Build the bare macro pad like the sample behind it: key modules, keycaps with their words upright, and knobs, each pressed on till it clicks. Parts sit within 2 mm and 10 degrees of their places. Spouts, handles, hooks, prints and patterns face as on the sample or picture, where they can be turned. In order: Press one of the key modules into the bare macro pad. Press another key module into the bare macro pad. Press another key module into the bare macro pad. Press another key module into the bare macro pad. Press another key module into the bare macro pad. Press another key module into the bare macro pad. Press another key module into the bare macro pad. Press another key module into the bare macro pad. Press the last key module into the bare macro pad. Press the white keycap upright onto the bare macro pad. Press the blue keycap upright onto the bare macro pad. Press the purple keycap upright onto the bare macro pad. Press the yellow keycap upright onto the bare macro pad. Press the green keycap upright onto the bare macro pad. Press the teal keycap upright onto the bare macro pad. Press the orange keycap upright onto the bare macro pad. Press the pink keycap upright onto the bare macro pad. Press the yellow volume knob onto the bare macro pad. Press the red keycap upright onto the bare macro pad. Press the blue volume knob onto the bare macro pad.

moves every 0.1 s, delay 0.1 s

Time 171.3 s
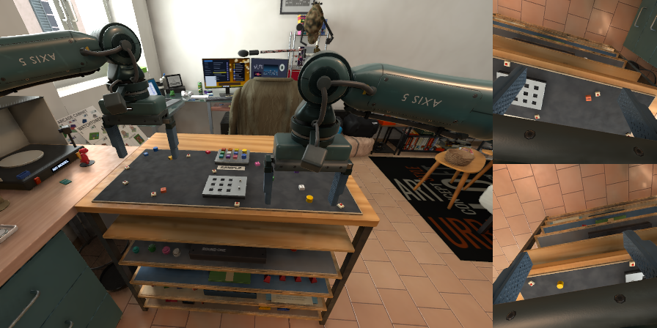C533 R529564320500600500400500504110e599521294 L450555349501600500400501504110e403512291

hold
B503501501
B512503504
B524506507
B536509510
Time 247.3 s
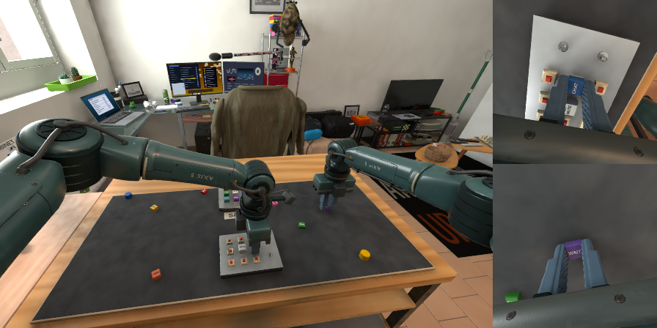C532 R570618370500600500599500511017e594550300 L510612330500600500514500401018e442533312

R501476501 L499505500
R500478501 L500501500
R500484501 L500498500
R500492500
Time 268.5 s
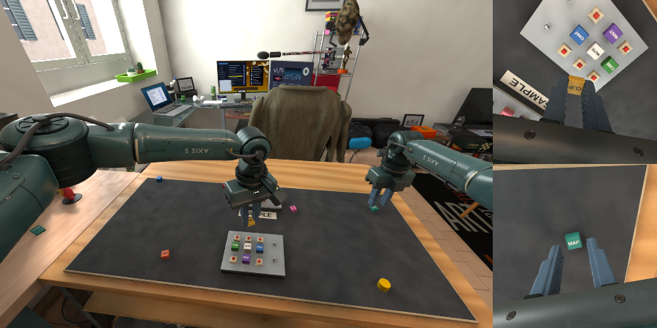C533 R609612368500600500600500508029e604549293 L508598338500600500407500463018e439531311

L513511495500519500500
L510512496500519500500
L506512498500519500500
L503510498500519500500
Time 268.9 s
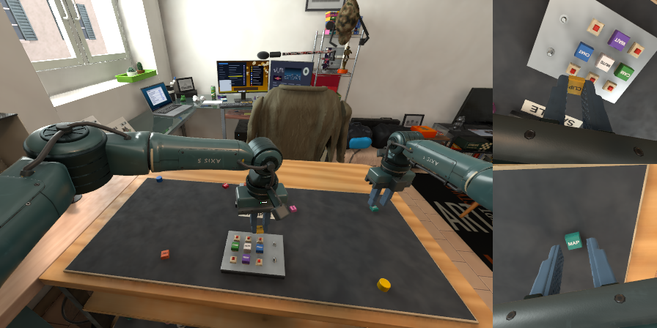C533 R609612368500600500600500508029e604549293 L513603335500600500400500491018e443534311

L501508499500515500500
L501505500500509500500
L500503500500504500500
L500501500
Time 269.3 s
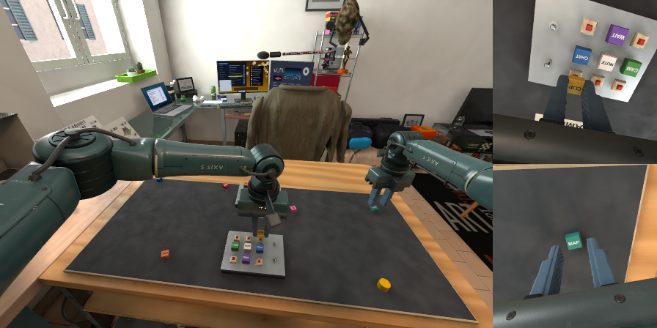C533 R609612368500600500600500508029e604549293 L514606335500600500400500510018e444537312

hold
hold
R499505500 L500504500
R499510501 L500508501
R499512501 L500508501
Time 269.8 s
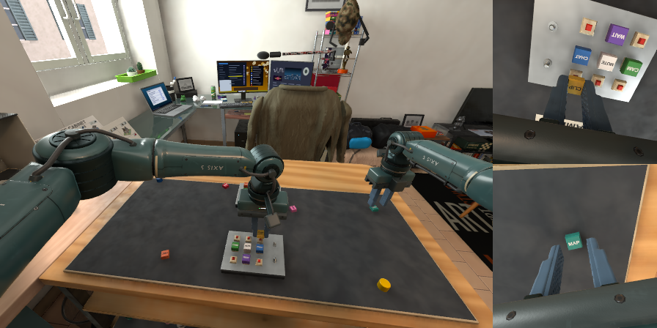C533 R609613368500600500600500508029e604550293 L514607335500600500401500510018e444538312

R500510501500499500500 L500505500
R500507500 L500504500
R500505500500500500470 L500504500
L500505500
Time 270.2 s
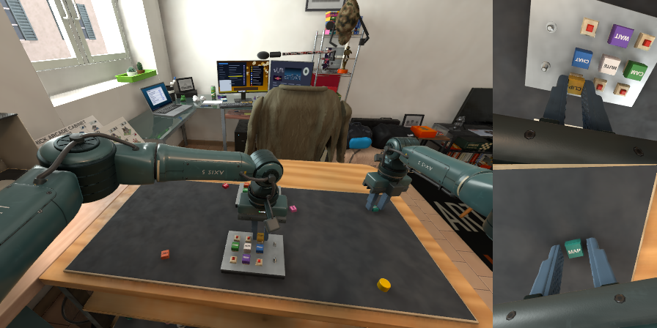C533 R609617368500600500600500508029e603551294 L514609335500600500401500510018e444539312

L500506500
L500508500
L500509500
L500512500
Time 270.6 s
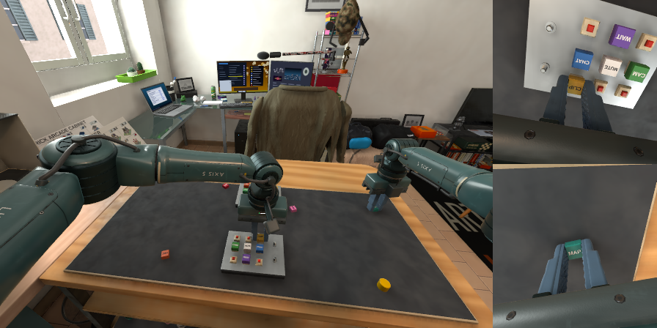C532 R609617368500600500600500508018e603552294 L514610336500600501401500510018e445539312

R500500501 L499514500
R500495501
R500489501
R500482501 L500509500
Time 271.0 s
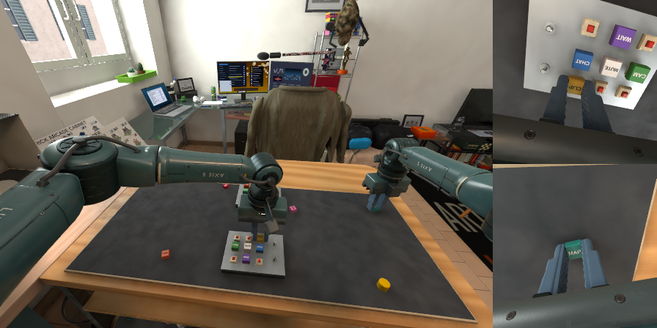C532 R609616368500600500600500508017e603551294 L514611336500600501401500510018e445540312

R500477501 L500505500
R500478501 L500502500
R501483501 L500499500
R500492500 L500498500
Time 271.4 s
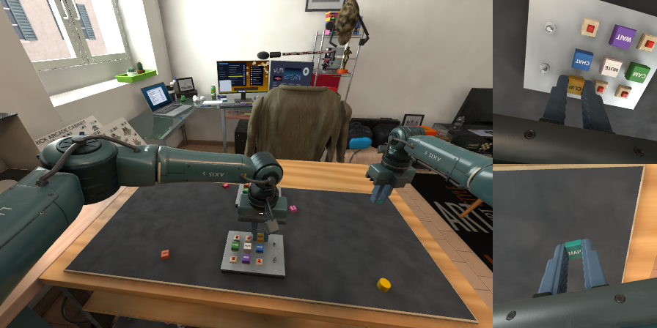C533 R609608368500600500600500508017e605547293 L514610336500600500401500510018e445539312

R500497500
hold
hold
R492500497 L500499500500500500510
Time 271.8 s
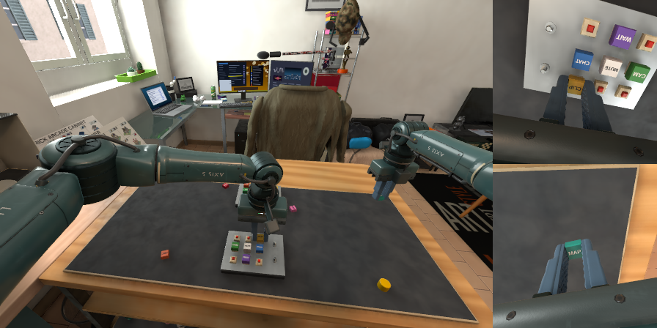C533 R609605368500600500600500508017e605546293 L514610335500600500401500510018e445539312

R484500493500501500500 L500499500500500500504
R474500488500502500500 L500500500
R465499485500502500500e513495491 L500500500
R456498482500502500500 L499493500
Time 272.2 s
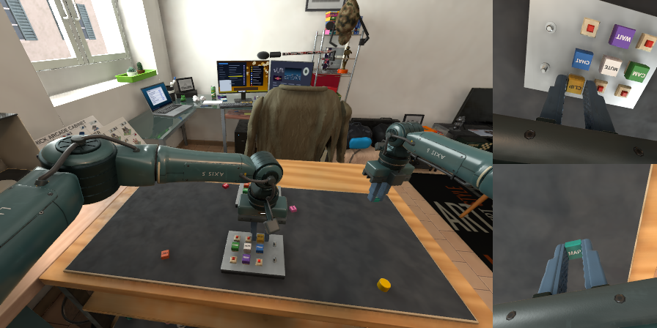C533 R603605365500600500600500507017e609546290 L514610335500600500401500510022e445539312

R452496480500502500500 L498483500
R451496479499502500500 L489471503
R451495479499502501500 L477465506
R451495479500502501500 L464470508
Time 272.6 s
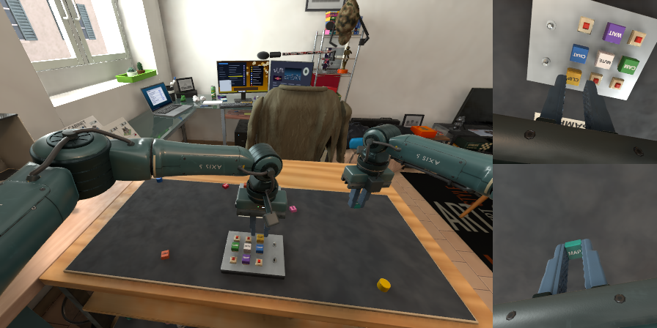C533 R583604357501600500600499504017e612544288 L512603336500600500401500510022e442536311

R451495479500502500500 L455481509499500500508e462487492
R451496480500502500500 L449491511
R450496480500502500500 L446496512
R451496479499503500500 L445500512
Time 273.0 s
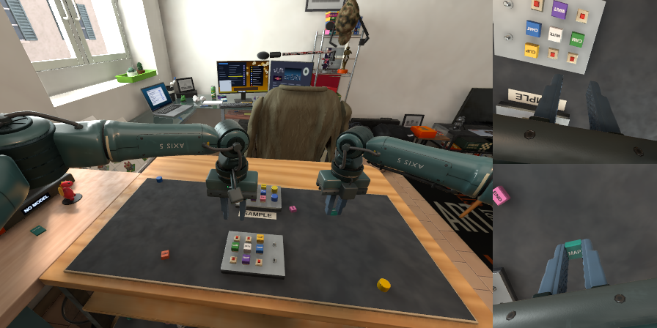C533 R559602347500600501600500500017e608543291 L491594341501600500401501510030e422531307

R451496479 L445503512
R451496480500502501500 L445505512
R450496480500502501500 L447505512
R450497479500502500500e473495515 L454504510
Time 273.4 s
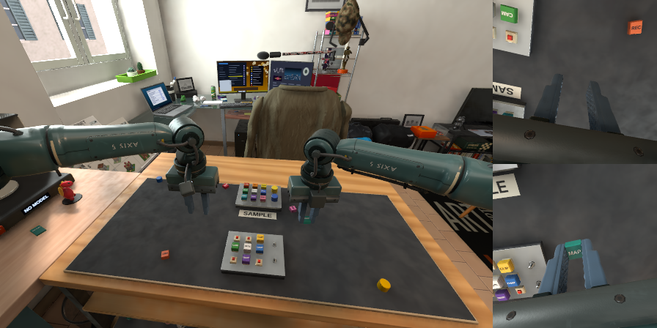C533 R538600339500600500600500497017e599543297 L468595346501600500401501510030e407533300

R451499479500502500500 L463504508e482500488
R451500479500502500500 L474502506
R451501479500503501500 L483500504
R453503480 L491501502
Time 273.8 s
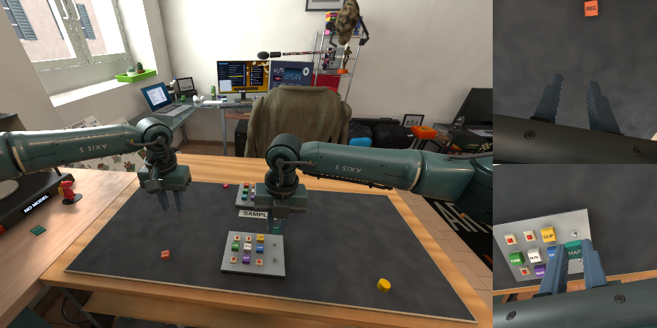C533 R517600330500600500600500494017e585542303 L454596349501600500401501510030e401533296

R455505481500502500500
R463510484500502500500
R472513488500502500500
R483514493
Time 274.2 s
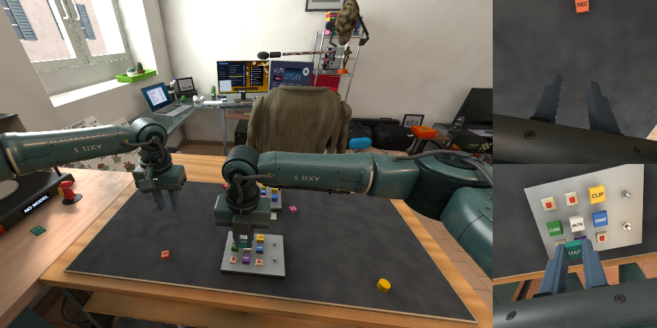C533 R500603322500600500600500490017e572544306 L452597350500600500401500510030e401533296

R492512497500501501500
R497507499
hold
hold
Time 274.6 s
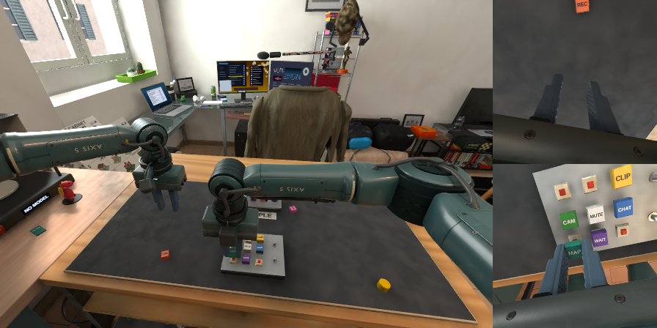C533 R496607321500600500599500489017e570546306 L452597350500600500401500510030e401533296

hold
R501504500
R501508500
R501509500
R500506500
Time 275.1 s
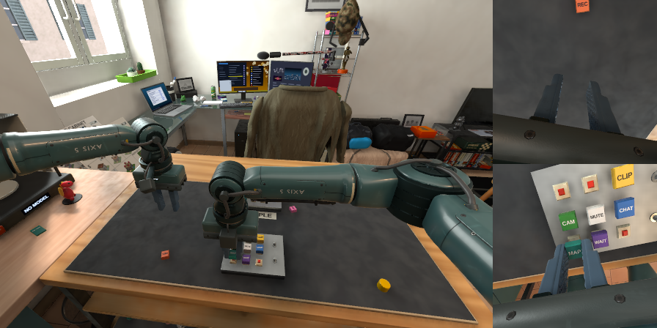C533 R496609321500600500599500489017e570548306 L452597350500600500401500510030e401533296

R500504500
R500504500
R500505500
R500505500
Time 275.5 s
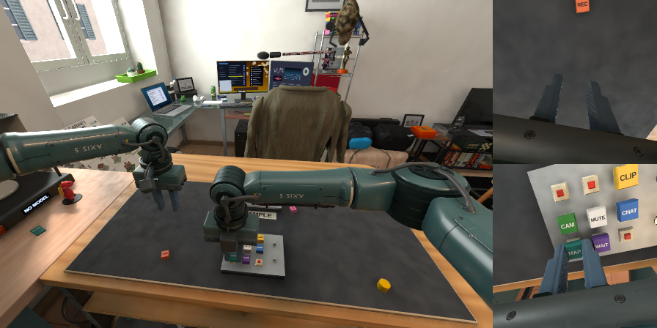C533 R496611321500600500599500489017e570548306 L452597350500600500401500510030e401533296

R500507500
R500510500
R500512500
R500514500
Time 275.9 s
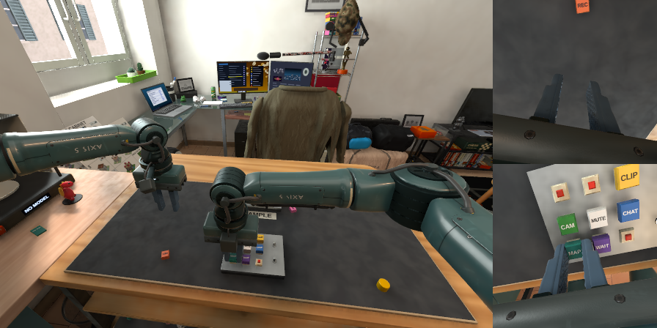C532 R496611321499600500599501489017e570549306 L452597350500600500401500510030e400533296

hold
hold
R500509500
R500505500
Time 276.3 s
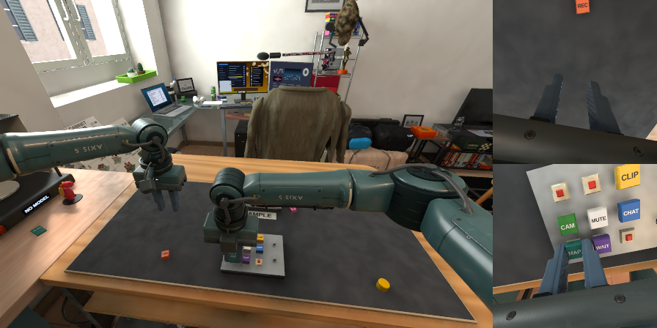C532 R496612321500600500599500489017e570549306 L452597350500600500401500510030e400533297

R500502500
R500499500
R500498500
hold
hold
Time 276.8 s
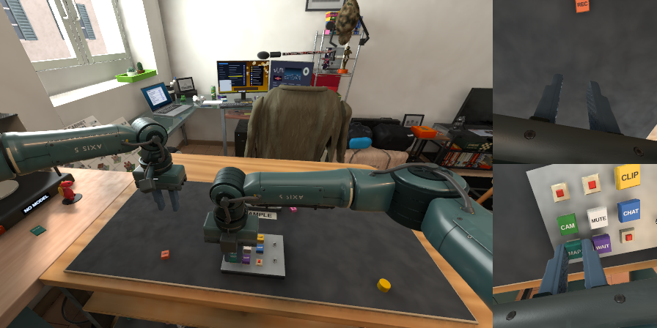C533 R496611321500600500599500489017e570549306 L452596349500600500401500510030e401533296

R500499500500501500510
R500500500500501500504
hold
R501499500 L500501499
R500493500 L500501494500498500500
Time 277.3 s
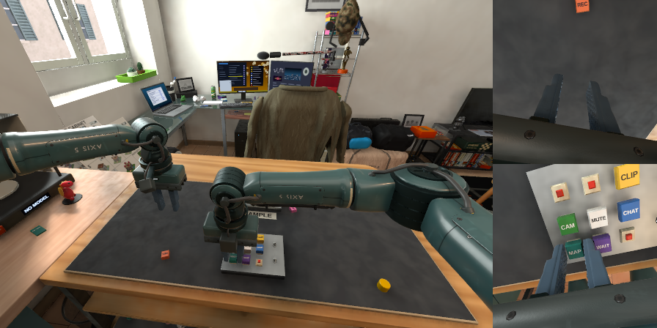C533 R496611321500600500599500488021e570549306 L452597350500600500401500510030e401533296

R501484501 L500501487500495500500
R508473507 L500502476500491500500
R518466515 L500506466500489500500
R528470522 L501515462500488500500
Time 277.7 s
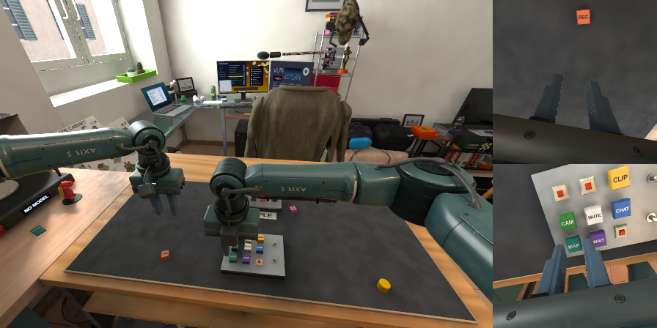C533 R499603323500600500599500488021e573543306 L452597342500600500400500501030e395533292

R534480528500500499508 L501523465500488500500
R539489533 L500527474499487500500
R542495534 L500526485499488500500
R543499535 L500521493500491500500e501505501
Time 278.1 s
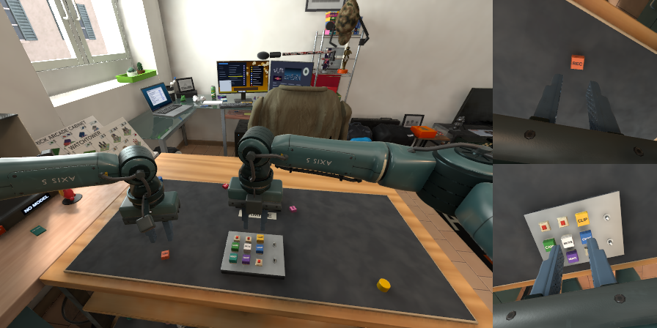C533 R514595335500600500599500488029e584540303 L452607329500600500402500483030e391537288

R542501535 L500514498500494500500
R543503535500500500500 L500507500500497500500
R543504535
R542504534
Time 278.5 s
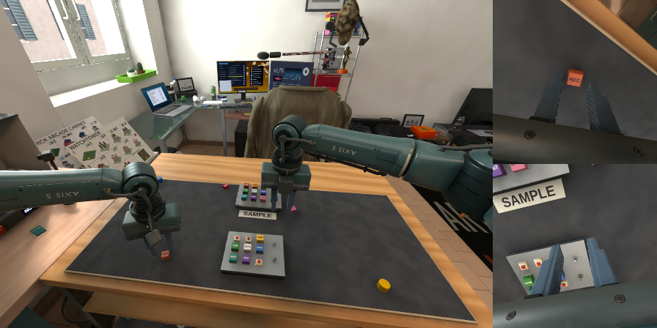C533 R530595348500600500599500488029e589541302 L452612328500600500403500475030e392538289

R539504533
R534504529
R528503523
R520502516
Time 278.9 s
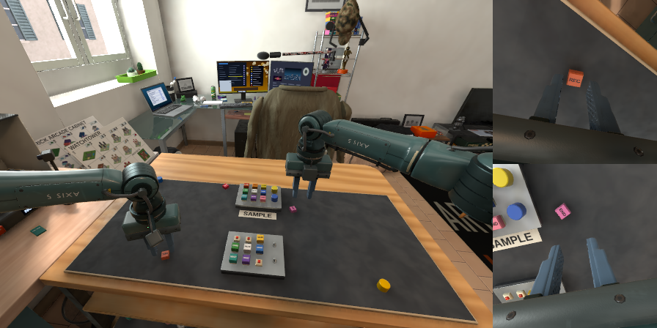C533 R546597362500600500599500488029e591542301 L452612328500600500403500475030e392538289

R513501511
R506500505
hold
hold
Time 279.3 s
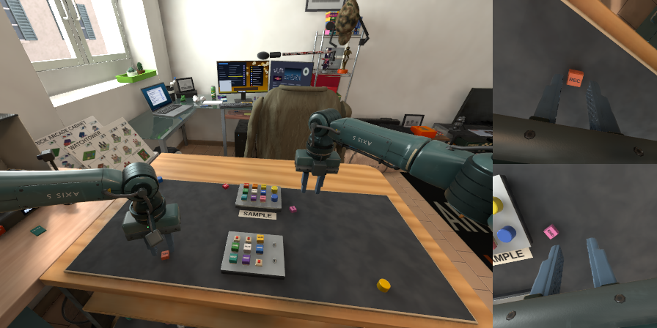C533 R553598367500600500599500488029e590542301 L452612328500600500403500475030e392538289

L500506500500499500500
L500513500
L500514500500499500500
L500510500
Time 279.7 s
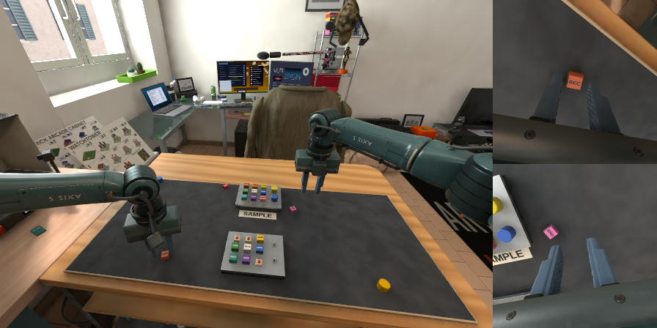C533 R553597367500600500599500489029e590542301 L452615328500600500403500474030e392539289

L500505500
hold
hold
L500500500500500500470
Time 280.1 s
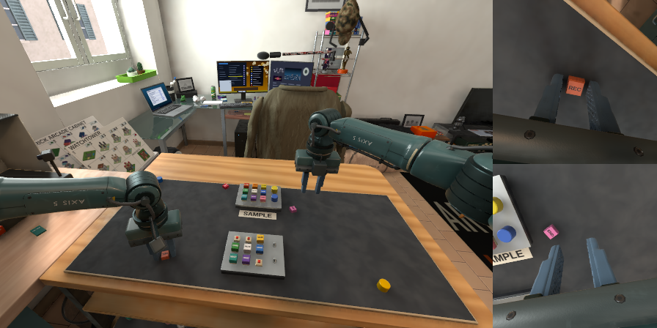C533 R553597367500600500599500488029e590542301 L452617328500600500404500474030e392540289

hold
hold
hold
hold
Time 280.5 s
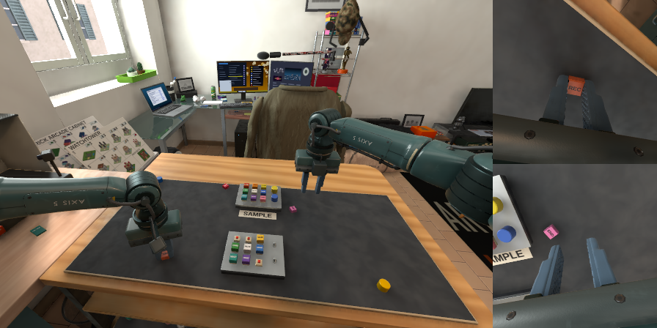C533 R553597367500600500599500488029e590542301 L452617328500600500404500474018e392541289

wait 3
L500499500
L500495500
L500491500500499500500
L500491500500496500500
L500493500500492500500
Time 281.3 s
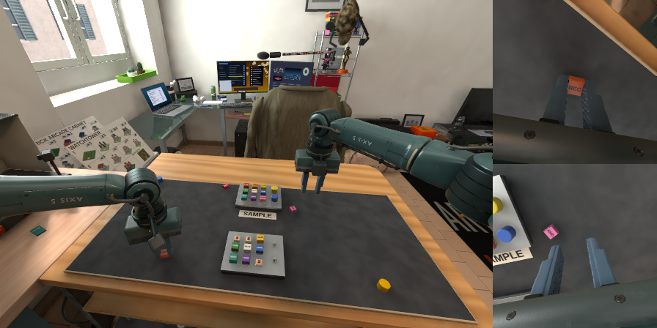C533 R553597367500600500599500488029e590542301 L452615328500600500404500473018e392540289

L501495501500486500500
L502495501500482500500
L503492500500481500500
L505488500500480500500
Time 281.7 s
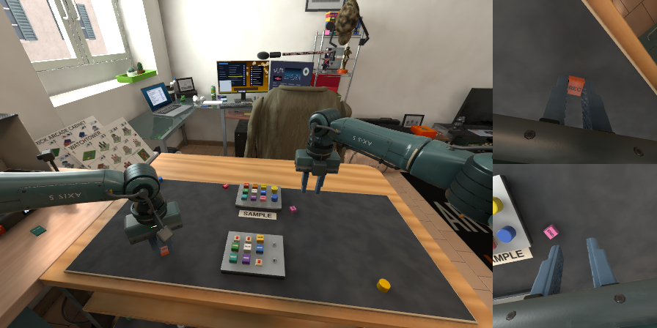C533 R553597367500600500599500488029e590542301 L453612328500600500414500450018e392539289

L508486501500480500500
L512486502500480500500e508492507
L514488503500481501500e510492509
L515489503500481500500e511492509
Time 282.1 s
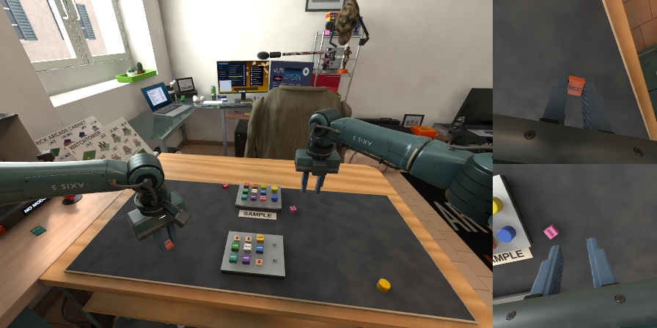C533 R553597367500600500599500488029e590542301 L457607329500600500430500429018e393537290

L517489503500480500500e511493509
L518491502500480500500
L519492503500480500500
L519493503500480500500
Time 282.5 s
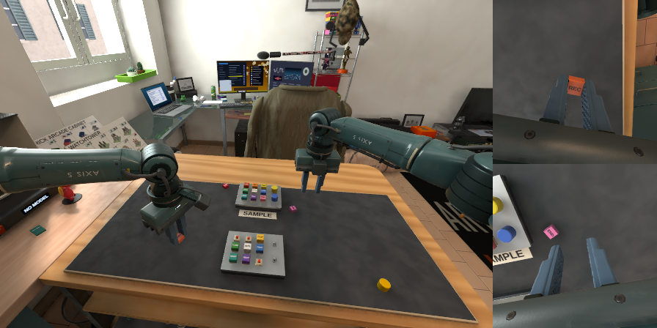C533 R553597367500600500599500488029e590542301 L464602330500600500453500412018e399534295

L519494503500481500500
L519495503501481500500
L519496503501480500500
L520496503500480500500
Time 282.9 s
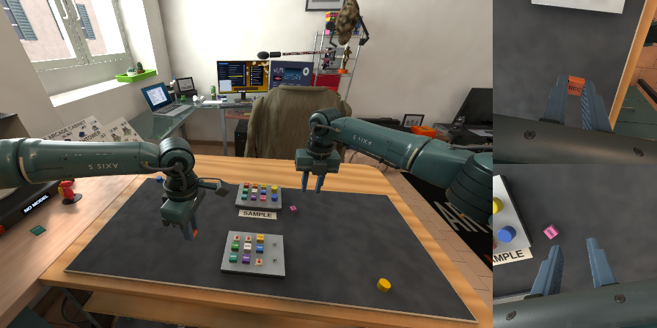C533 R553597367500600500599500488029e590542301 L472600331500600500480500402018e405532299

L520497503500480500500
L520498503500481500500
L520499503500481500500
L520499503500480500500
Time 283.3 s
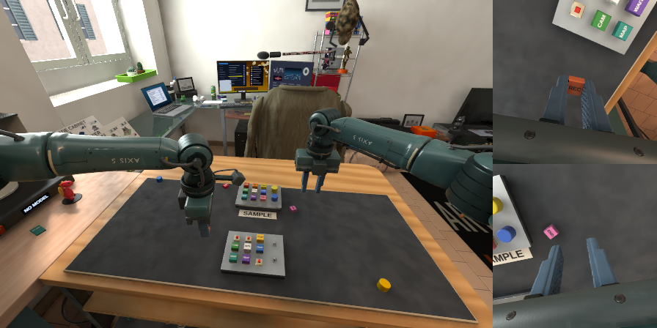C533 R553597367500600500599500488029e590542301 L482598333500600500513500401018e414532304

L520499503501480500500
L520500503501480500500e518496507
L520501503500480500500
L520501503500480500500
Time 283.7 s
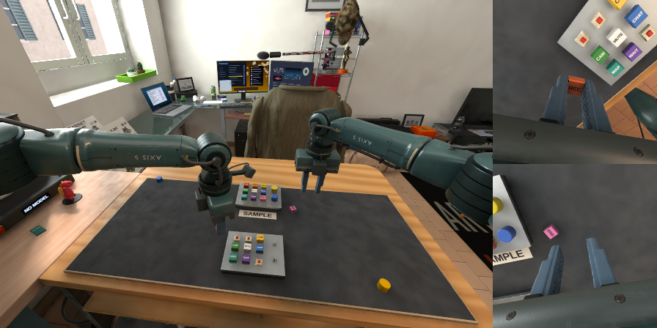C533 R553597367500600500599500488029e590542301 L489599334500600500538500408018e420531306

L519503503500481499500
L519503503501481499500
L517504503501480500500
L516505503500480500500
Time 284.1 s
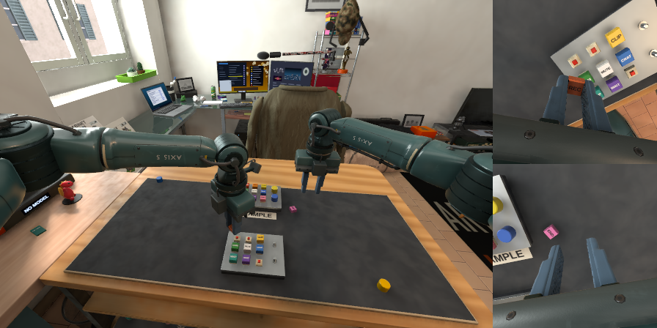C533 R553597367500600500599500488029e590542301 L498600335500600500563500422018e427532309

L514506502500480500500
L512506501500480500500
L510506501500481500500
L509507501500481500500
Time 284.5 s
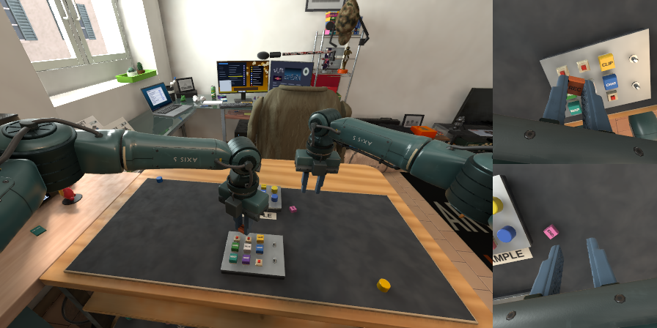C533 R553597367500600500599500488029e590542301 L503602336500600500583500444018e434533310

L507508501500480500500
L505507501500480500500
L502506501500480500500
L501505501500481500500e503498500
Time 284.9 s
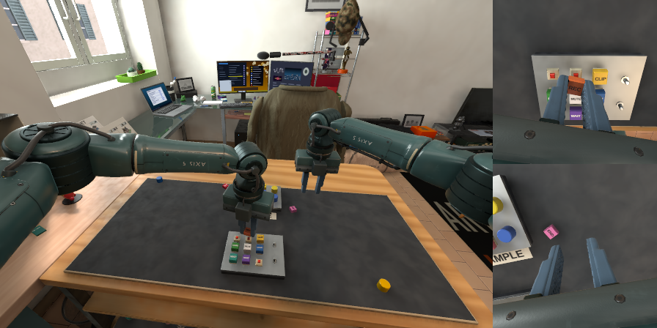C533 R553597367500600500599500488029e590542301 L506606336500600500597500474018e437534311

L501504500500485500500
L501503500501491500500
L500502500500496500500
hold
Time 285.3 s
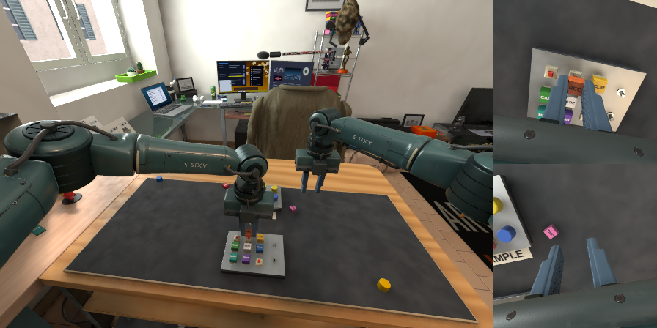C533 R553597367500600500599500488029e590542301 L506607336500600500599500490018e438534311

L500499500500500500500
hold
L500500500
L500503500
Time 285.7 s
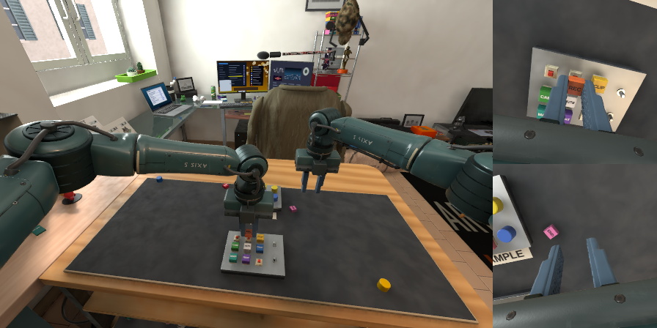C533 R553597367500600500599500488029e590542301 L506606336500600500599500490018e438534311

L500506499
L500506499
L500505500
L500504500
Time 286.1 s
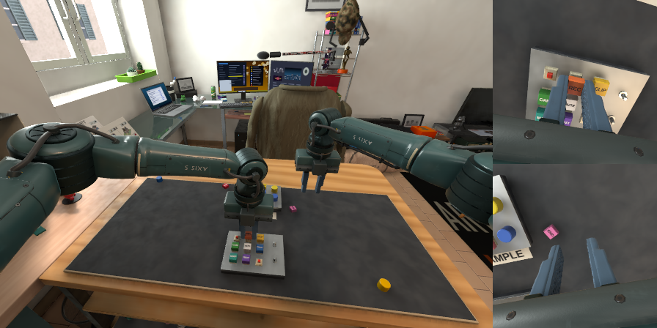C533 R553597367500600500599500488029e590542301 L506609336500600500599500490018e438534311

L500505500
L500505500
L500506500
L500506500
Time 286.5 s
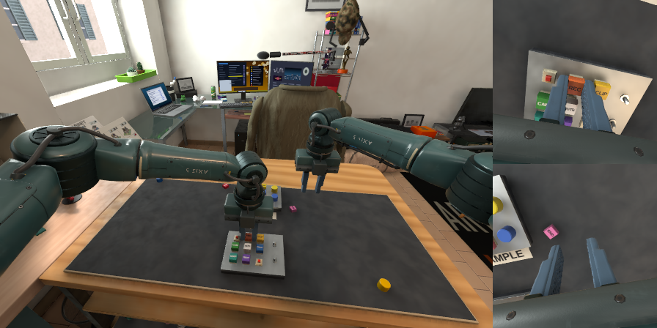C533 R553597367500600500599500488029e590542301 L506610336500600500599500490018e438536311

L500509500
R500501501 L500511500
L500513499
hold
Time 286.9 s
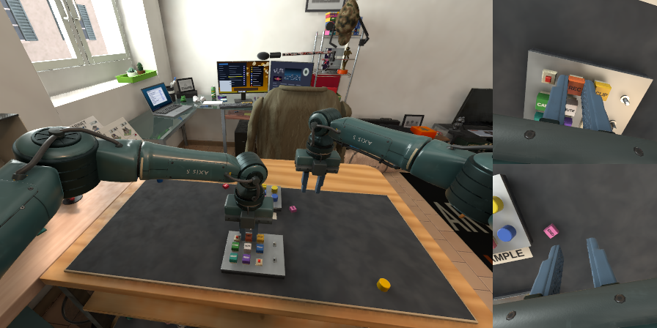C532 R553597367500600500599500488029e590542302 L506611336500600500599500490018e439536312

hold
L500508500
L500505500
L500501500
L500498500
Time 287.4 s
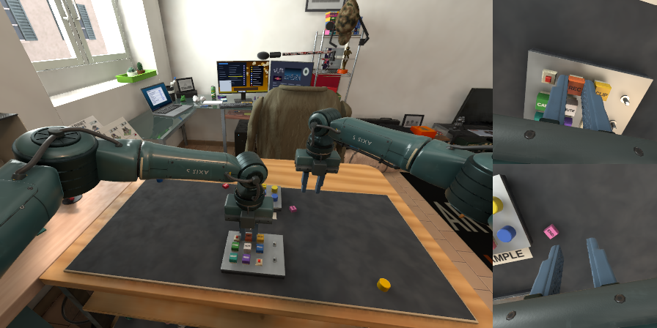C533 R553597367500600500599500488029e590542301 L506611336500600500599500490018e439536311

L500497500
hold
hold
L500498500500500500510
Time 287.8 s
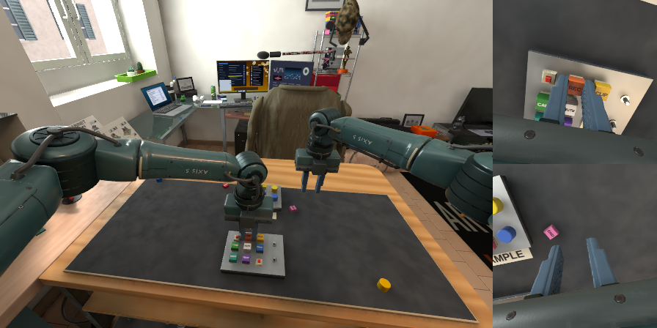C533 R553597367500600500599500488029e590542301 L506610336500600500599500490018e438536311

L500499500500500500504
L500500500
L502500499
L500493500
